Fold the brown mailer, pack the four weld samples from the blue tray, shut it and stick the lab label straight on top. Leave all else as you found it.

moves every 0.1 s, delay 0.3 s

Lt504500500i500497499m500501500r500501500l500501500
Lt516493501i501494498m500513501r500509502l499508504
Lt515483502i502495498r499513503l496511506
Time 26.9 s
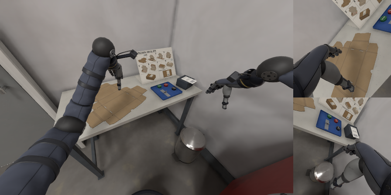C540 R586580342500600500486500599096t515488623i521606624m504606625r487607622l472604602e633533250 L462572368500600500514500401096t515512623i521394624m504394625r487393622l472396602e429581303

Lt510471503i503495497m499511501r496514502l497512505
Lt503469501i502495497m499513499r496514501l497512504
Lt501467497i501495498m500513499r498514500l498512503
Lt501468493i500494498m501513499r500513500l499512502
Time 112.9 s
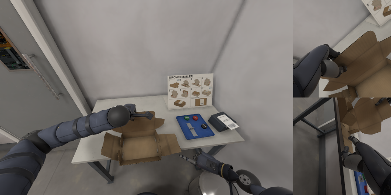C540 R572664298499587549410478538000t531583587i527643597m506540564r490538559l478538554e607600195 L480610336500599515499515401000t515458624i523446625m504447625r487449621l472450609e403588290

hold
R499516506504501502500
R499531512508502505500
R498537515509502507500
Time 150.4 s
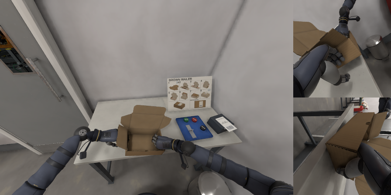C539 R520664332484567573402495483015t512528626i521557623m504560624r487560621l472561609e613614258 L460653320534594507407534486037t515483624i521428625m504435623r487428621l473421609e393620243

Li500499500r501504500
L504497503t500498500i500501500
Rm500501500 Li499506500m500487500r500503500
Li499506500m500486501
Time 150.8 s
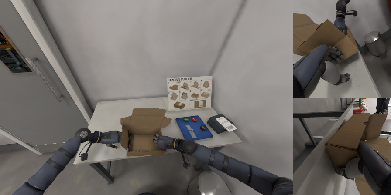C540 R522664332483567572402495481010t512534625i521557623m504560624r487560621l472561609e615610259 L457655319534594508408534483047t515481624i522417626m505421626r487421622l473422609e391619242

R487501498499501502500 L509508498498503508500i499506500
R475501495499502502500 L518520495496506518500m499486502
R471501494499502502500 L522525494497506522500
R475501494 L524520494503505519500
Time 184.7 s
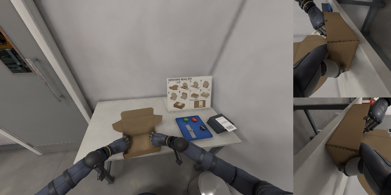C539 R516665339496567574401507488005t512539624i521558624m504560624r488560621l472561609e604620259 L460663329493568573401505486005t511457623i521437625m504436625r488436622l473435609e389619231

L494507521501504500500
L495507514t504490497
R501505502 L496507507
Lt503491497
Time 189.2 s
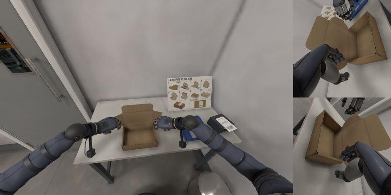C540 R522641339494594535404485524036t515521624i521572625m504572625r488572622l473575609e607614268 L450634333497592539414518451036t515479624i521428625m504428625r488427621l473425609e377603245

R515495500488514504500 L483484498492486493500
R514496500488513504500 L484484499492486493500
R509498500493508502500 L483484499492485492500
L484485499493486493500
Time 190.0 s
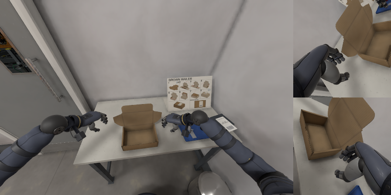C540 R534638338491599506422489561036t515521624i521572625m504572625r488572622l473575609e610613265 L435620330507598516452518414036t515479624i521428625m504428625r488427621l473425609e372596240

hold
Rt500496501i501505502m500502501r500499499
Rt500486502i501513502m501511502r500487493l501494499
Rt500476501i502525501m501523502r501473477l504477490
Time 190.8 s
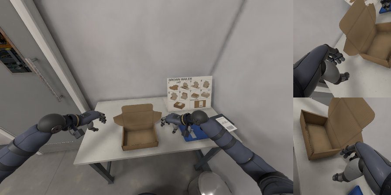C540 R534638338491599506422489561073t515503626i522593628m505589628r489551605l476558603e610613265 L434619330508599515454517413036t515479624i521428625m504428625r488427621l473425609e372596240

Rr500500496
Rl501499497
Rl501500498
hold
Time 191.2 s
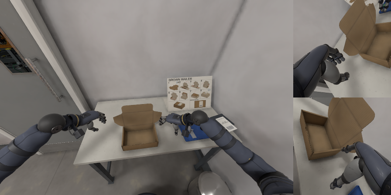C540 R534638338491599506422489561096t515488623i524602626m506606625r490541567l478539563e610613265 L434619330508599515454517413036t515479624i521428625m504428625r488427621l473425609e372596240

hold
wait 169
R521504505500509500500t500510502i500495501m500495500
R542508511499519499500t500517502i500488501m500488500
R551510513499522499500t500515501i500490500m500488500
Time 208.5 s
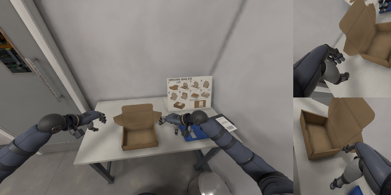C540 R534638338491599506422489561096t515488623i524604625m506607625r490540566l479539559e610613265 L434619330508599515454517413036t515479624i521428625m504428625r488427621l473425609e372596240

R551510512500522500500t500510500m500488500
R551511512500522499500t500510500i500494499m500488500e508497479
R550510513499522499500t500513500i500490500m500488500e504500483
R550510513499522499500t500512500i500489500m500488500
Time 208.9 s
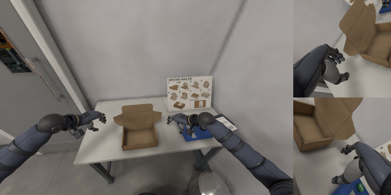C540 R548641342493599507437490577077t515503625i524592627m506596625r490540566l479539559e615610259 L434619330508599515454517413036t515479624i521428625m504428625r488427621l473425609e372596240

R548513513500521499500t500509500i500489500m500488500
R539523510500517499500t500502500i500489500m500493500
R528531507500513499500t500502500i500495500m500495500
R514522503500507499500t500503500i500495500m500497500
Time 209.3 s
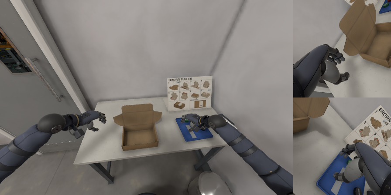C540 R570645348496600508465491593051t515516625i524583626m506581625r490540566l479539559e618609251 L434619330508599515454517413036t515479624i521428625m504428625r488427621l473425609e372596240

R504508501t500507499i500497499m500496499r500500499
Rt500502500i500498500m500499500r500500499 L500500500
Rr499500500
R500501500t500503500i500496500m500497500r500500501
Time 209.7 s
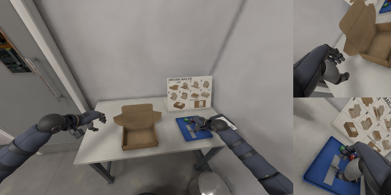C540 R583656351498600508484491598038t515520625i524573626m506573625r490540566l479539559e615612247 L434619330508599515454517413036t515479624i521428625m504428625r488427621l473425609e372596240

R499510500t500505500i500494500m500495500
R499518500t500506500i500494500m500495500
R499519500t500505500i500495500m500495500
R500515500t500505500i500494500m500495500
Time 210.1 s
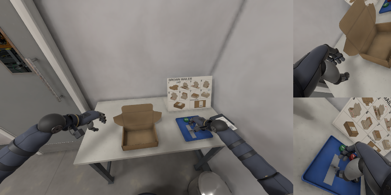C540 R583656351498600509484491598030t515524625i524569626m506570625r490540566l479539559e615612247 L434619330508599515454517413036t515479624i521428625m504428625r488427621l473425609e372596241

R500508500t500505500i500494500m500495500
R500502499t500505500i500494500m500495500
Rt500505500i500494500m500495500
Rt500505500i500494500m500495500
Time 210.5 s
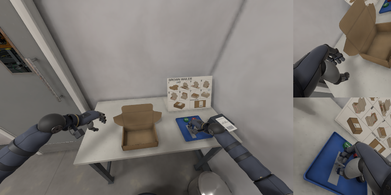C540 R583664351498600509484491598017t515531625i524562626m506563625r490540566l479539559e613615247 L434619330508599515454517413036t515479624i521428625m504428625r488427621l473425609e372596240

R500500500t500505500i500493500m500495500
Rt500505500m500495500
Rt500501500i500498499m500495500
Rt500504498i499495498m500499499r500500499
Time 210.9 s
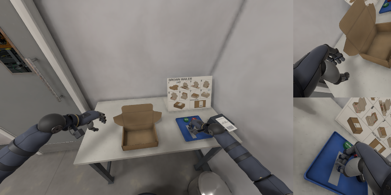C540 R583664351498600509484491598004t515537625i524555626m506557625r490540566l479539559e613615247 L434619330508599515454517413036t515479624i521428625m504428625r488427621l473425609e372596241

Rt501511496i498493498m500497498r500500498l500500499
Rt502518494i498493498m499496497r500500497l500500497
Rt503518494m499494497r500500497l501500497
Rr500500497
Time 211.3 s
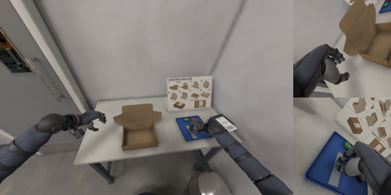C540 R583664351498600509484491598001t515536625i524550626m506554625r490540566l479539559e613615247 L434619330508599515454517413036t515479624i521428625m504428625r488427621l473425609e372596241

Rt503516494r500500497l501501498
Rr500500497l500500498
R500496500
R499478500r500500497l500500498
R495460499
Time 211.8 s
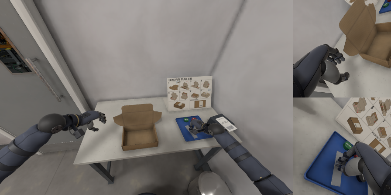C540 R583664351498600509484491598000t514538625i523550626m506554625r490540562l479539556e613615247 L434619330508599515454517413036t515479624i521428625m504428625r488427621l473425609e372596241

R480460496500501500500
R464471492r500501498l500501498
R455482490
R451490489500501500500
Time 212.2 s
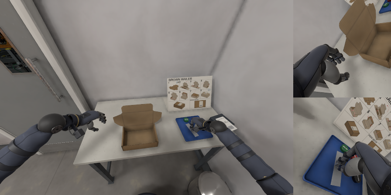C540 R583658351499600509484491598000t514538625i524551626m506554625r490540559l479540554e615613247 L434619330508599515454517413036t515479624i521428625m504428625r488427621l473425609e372596240

R449493488r499501499l500501499
R449493488500501500500
R450492488499501500500
R450493489499501500500m500493496r500502499
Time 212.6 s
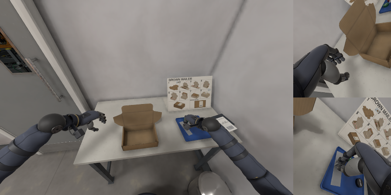C540 R567647347499600509485491598000t514538625i524551626m506554625r491541557l478541551e609618251 L434619330508599515454517413036t515479624i521428625m504428625r488427621l473425609e372596241

R449495491500501500500
R448496493
R448497495
R448499497
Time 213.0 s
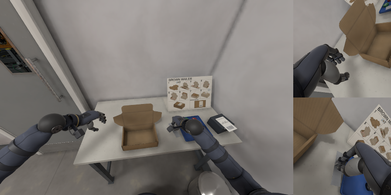C540 R542643341499600508487492599000t514538625i524551626m506554625r490542556l478542551e596626257 L434619330508599515454517413036t515479624i521428625m504428625r488427621l473425609e372596241

R448500498
R449502498
R456514498e470504506
R466528499e485502501
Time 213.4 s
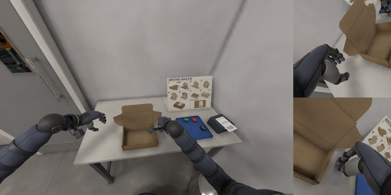C540 R520642339499600509488491599000t514538625i524551626m506554625r490543556l478542551e578632264 L434619330508599515454517413036t515479624i521428625m504428625r488427621l473425609e372596241

R482541501e498503493
R495546502e505504488
R501536500
R502520499t504516494m499494497
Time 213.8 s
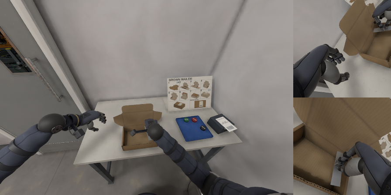C540 R501648338500600508487492599000t514538625i524551626m506554625r490543556l478542551e565634267 L434619330508599515454517413036t515479624i521428625m504428625r488427621l473425609e372596241

R501509499
hold
hold
hold
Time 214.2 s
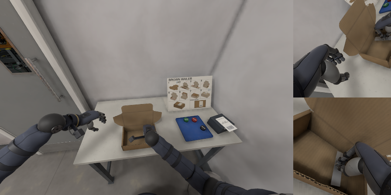C540 R499663339499600508487492599000t515538625i524551626m506554625r490543556l478542551e566635263 L434619330508599515454517413036t515479624i521428625m504428625r488427621l473425609e372596240

hold
R500499500t503512496i499496498m500496498
R500498501t501504499i500499500m500498500
R500496501t500499500i500501500m500501500
R500490500t500498500i500505501m500502500
R501470497t500498500m500504500
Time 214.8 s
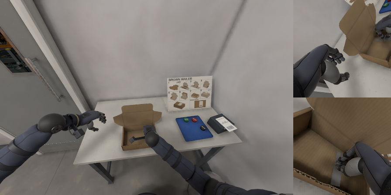C540 R499664339499600508487491599000t515538625i524551626m506554625r490543556l478542551e566635263 L434619330508599515454517413036t515479624i521428625m504428625r488427621l473425609e372596241

R505452495t501497500i500506501m500504500
R522455497t501490500i500518500m500512500r500498504l500499504
R540469500500499500500t501482499i501525500m500517500l500499503e530492505
R554485502499498500500t500479499i500525499m500521500r500498507l501498505
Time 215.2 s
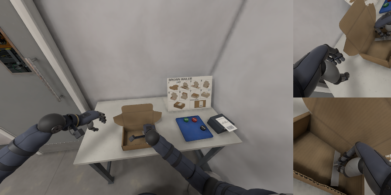C540 R499660339499600508487491599003t514535625i523551626m506556625r490543556l478542551e566635264 L434619330508599515454517413036t515479624i521428625m504428625r488427621l473425609e372596240

R560495504499498500500t500486500l500500503
R561500505500498500500t500493500i500508499r500500504l500500503
R560501506500498500500r500500502l500500503
R559502509500498500500r500500502l500500502
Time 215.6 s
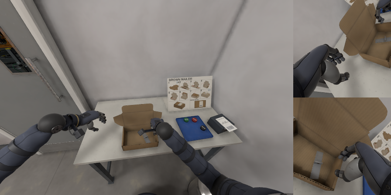C540 R511644338499600509486491599033t515522625i523570626m506571625r490541559l478541554e577632266 L434619330508599515454517413036t515479624i521428625m504428625r488427621l473425609e372596241

R559503511500498500500r500500502
R560504513500498500500l501500501
R559504514500498500500
R559504514500498499500
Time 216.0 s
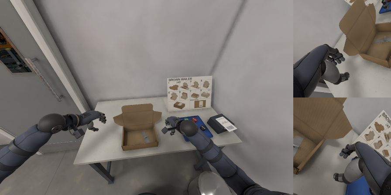C540 R540644341498600508483491598055t515512624i523581625m506582625r490540565l478540558e598625258 L434619330508599515454517413036t515479624i521428625m504428625r488427621l473425609e372596241

R559504513l500499501
R559504513500498500500
R559504514
R559503514501498500500
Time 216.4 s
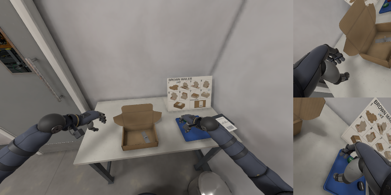C540 R566646347498600508479492598055t515511624i523582625m506582625r490541566l479540559e614613252 L434619330508599515454517413036t515479624i521428625m504428625r488427621l473425609e372596240

R556506513
R548518511500499500500
R536528508500499500500
R520521504
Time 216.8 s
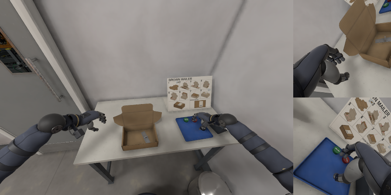C540 R592647353498600508477491597055t515511624i523582625m506582625r490541566l479539560e624601250 L434619330508599515454517413036t515479624i521428625m504428625r488427621l473425609e372596240

hold
hold
hold
hold
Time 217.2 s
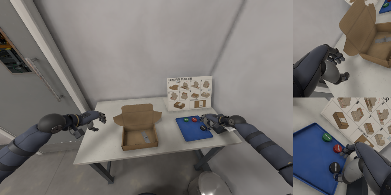C540 R608655356497600508475491597055t515511624i523582625m506582625r490541566l479539560e624599251 L434619330508599515454517413036t515479624i521428625m504428625r488427621l473425609e372596240

hold
R500511500t500505500i501495500m500495500
R500521500
R500521500t500505500i500495500m500495500
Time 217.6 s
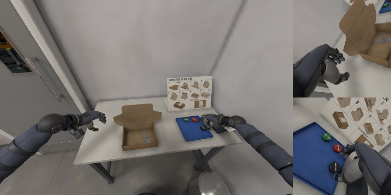C540 R608656357498600509475491596055t515511624i523582625m506582625r490541566l479539560e625599251 L434619330508599515454517413036t515479624i521428625m504428625r488427621l473425609e372596241

R500515500t500504500i500495500m500495500
R500508499t500504500i500495500m500495500
Rt500504500i500495500m500495500
R500500500t500504500i500495500m500495500
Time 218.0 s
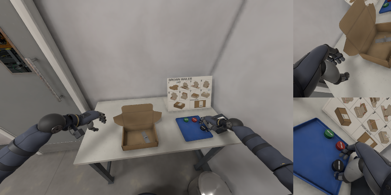C540 R608662357497600508475491597046t515516624i524577625m506577625r490541566l479539560e622603252 L434619330508599515454517413036t515479624i521428625m504428625r488427621l473425609e372596241

Rt500504500i500495500m500495500
Rt500499500i500495500m500501500
Rt500504499i499499500m500498499l500500499
Rt500511498i499498499m500496498r500500498l500500498
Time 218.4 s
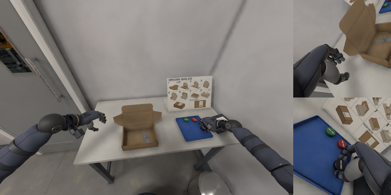C540 R608664356498600509475491596036t515520625i524571625m506571625r490541566l479539560e622604252 L434619330508599515454517413036t515479624i521428625m504428625r488427621l473425609e372596241

Rt501513498i499497499m500495499r500500497l501500497
Rt501511498r500500497l501501497
Ri500495499m500494499r500500497
Rr500500497l501501498
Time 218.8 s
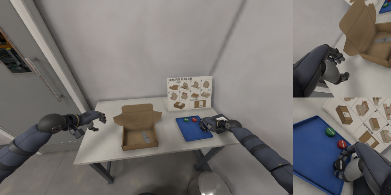C540 R608664356498600509475491597035t515520624i524569625m506571625r490541566l478539559e622604252 L434619330508599515454517413036t515479624i521428625m504428625r488427621l473425609e372596241

Rm500494498r500500497l500500498
R500496500
R498476500t500510498r500500497l500500498
R493457499
R477460494500501500500t500511498r500501497l500501498
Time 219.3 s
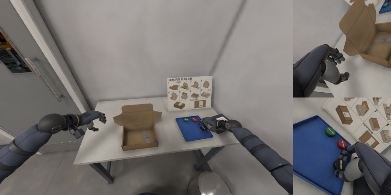C540 R608664356498600509475491597034t516521624i524569625m506570625r490541561l479540555e622604252 L434619330508599515454517413036t515479624i521428625m504428625r488427621l473425609e372596240

R460475490499502500500t500512498i499495499m500494498l500501498
R450486488499502500500t501513498i499494499m500493498
R447492488500503500500t501515497r499501499l500501499
R446495488500503500500
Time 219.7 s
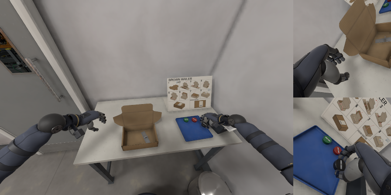C540 R603651356498600509476491597034t515521624i524569625m506570625r490541558l479540553e625598250 L434619330508599515454517413036t515479624i521428625m504428625r488427621l473425609e372596241

R446495488500503500500r499502499
R445494488
R445494488500502501500
R446495488500503501500
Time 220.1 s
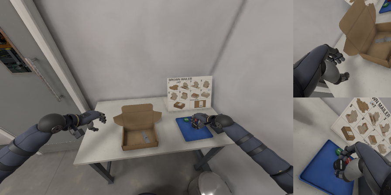C540 R584647351498600509480491598033t515521624i524569625m506570625r490542556l478541551e621605250 L434619330508599515454517413036t515479624i521428625m504428625r488427621l473425609e372596240

R446495487500503500500
R446495487499502500500
R446495488499502500500
R445496491
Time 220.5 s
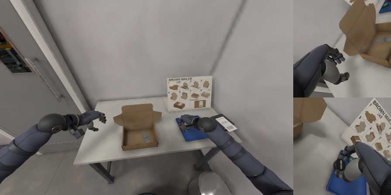C540 R557644345498600509484491598033t515521624i524569625m506570625r489543556l478542551e610616254 L434619330508599515454517413036t515479624i521428625m504428625r488427621l473425609e372596241

R445498493500501500500
R445499494
R444500495
R444500496
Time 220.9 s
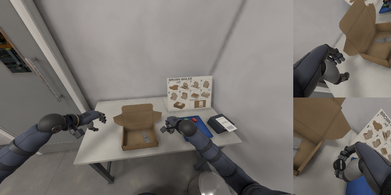C540 R534642340499600508487492599033t515521624i524569625m506570625r489543556l478542551e593627262 L434619330508599515454517413036t515479624i521428625m504428625r488427621l473425609e372596241

R445500496
R445499495e463498521
R445500495e464494522
R445500496e458496515
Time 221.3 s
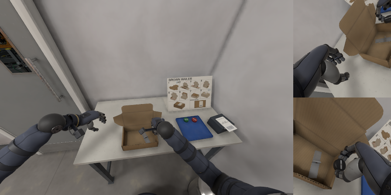C540 R512642338499600508488492599033t515521624i524569625m506570625r489543556l478542551e573632269 L434619330508599515454517413036t515479624i521428625m504428625r488427621l473425609e372596241

R446502496e455496508
R452512497e464497502
R462526499e479496503
R479541502e498498504
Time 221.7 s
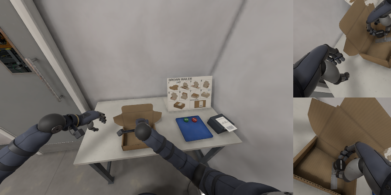C540 R485642336499600508488492599033t515521624i524569625m506570625r489543556l478542551e555631276 L434619330508599515454517413036t515479624i521428625m504428625r488427621l473425609e372596240

R494548504e507502498
R502539503e508504494
R502522500
R501509499
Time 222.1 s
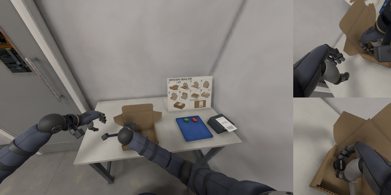C540 R469653336500600508488492599033t515521624i524569625m506570625r489543556l478542551e545630278 L434619330508599515454517413036t515479624i521428625m504428625r488427621l473425609e372596241

R501503500
hold
hold
hold
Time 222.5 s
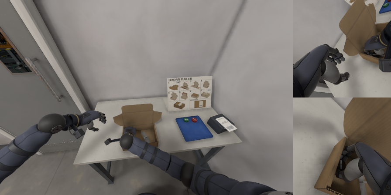C540 R469664336499600508488492599033t515521624i524569625m506570625r489543556l478542551e546631276 L434619330508599515454517413036t515479624i521428625m504428625r488427621l473425609e372596241

hold
Rt501507499i499497499m500496499
R500499500t500501500i500499500m500499500
R500496500t500499500i500502500m500502500
R500489499t500498500i500503500m500503500
